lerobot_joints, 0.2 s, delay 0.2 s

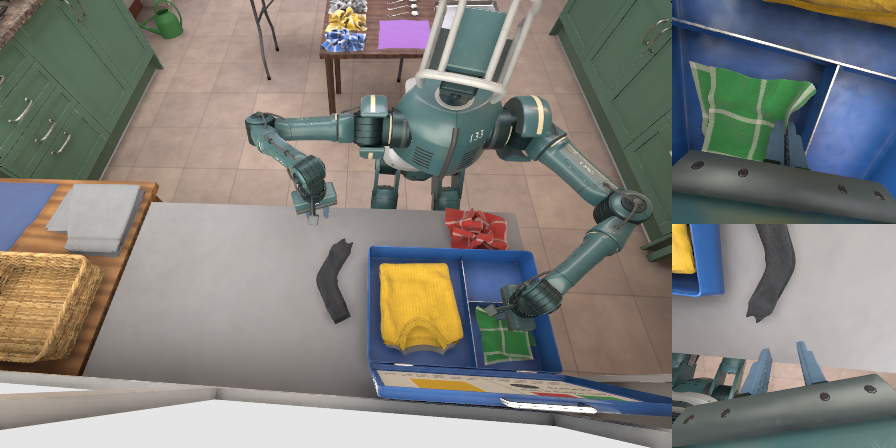R joints 125 88 -100 128 106 -108 23, 301 -361 961, 0 0 -100, 33 -94 0, 36. L joints 91 34 -98 84 -88 82 -40, 526 172 814, 1 -1 -100, -100 -1 -1, 3. Torso joints 280. Base. Camera 718 -246 1725, -46 -7 -89, -6 100 -5
{"right_j1.pos": 124.5, "right_j2.pos": 87.6, "right_j3.pos": -100.4, "right_j4.pos": 127.6, "right_j5.pos": 106.2, "right_j6.pos": -108.1, "right_j7.pos": 22.9, "right_grip.pos": 32, "left_j1.pos": 91.3, "left_j2.pos": 34.5, "left_j3.pos": -98.0, "left_j4.pos": 84.5, "left_j5.pos": -88.1, "left_j6.pos": 82.2, "left_j7.pos": -39.7, "left_grip.pos": 3, "t1.pos": 280.1, "forward.pos": 0.0, "left.pos": 0.0, "turn_left.pos": 0.0}

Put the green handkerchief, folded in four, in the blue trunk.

{"right_j1.pos": 124.5, "right_j2.pos": 87.7, "right_j3.pos": -100.4, "right_j4.pos": 127.7, "right_j5.pos": 106.2, "right_j6.pos": -108.1, "right_j7.pos": 22.9, "right_grip.pos": 32, "left_j1.pos": 92.2, "left_j2.pos": 34.0, "left_j3.pos": -97.5, "left_j4.pos": 83.4, "left_j5.pos": -87.4, "left_j6.pos": 83.3, "left_j7.pos": -40.3, "left_grip.pos": 0, "t1.pos": 280.2, "forward.pos": 0.0, "left.pos": 0.0, "turn_left.pos": 0.0}
